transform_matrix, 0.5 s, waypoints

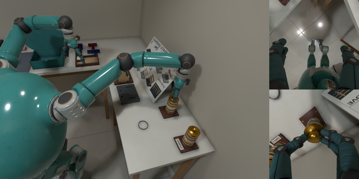R 482 -605 147, 1 0 -100, 98 17 1, 31, tips 0 -24 145, 12 23 147, -12 23 147. L 439 80 190, 0 0 -100, 0 -100 0, 126, tips 0 75 145, 12 -74 147, -12 -74 147. Base. Camera -178 -639 758, 67 29 -69, 45 -89 6
right matrix: -0.173 0.985 0.013 0.482 0.985 0.173 0.005 -0.605 0.002 0.013 -1.000 0.147; gripper: 0.031; thumb: 0.000 -0.024 0.145; index: 0.012 0.023 0.147; middle: -0.012 0.023 0.147
left matrix: 1.000 0.000 0.000 0.439 0.000 -1.000 -0.001 0.080 0.000 0.001 -1.000 0.190; gripper: 0.126; thumb: 0.000 0.075 0.145; index: 0.012 -0.074 0.147; middle: -0.012 -0.074 0.147
base: 0.000 0.000 0.000

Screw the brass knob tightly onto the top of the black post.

right matrix: -0.968 0.252 0.006 0.483 0.252 0.968 0.010 -0.607 -0.004 0.011 -1.000 0.147; index: 0.012 0.022 0.146; middle: -0.012 0.024 0.146
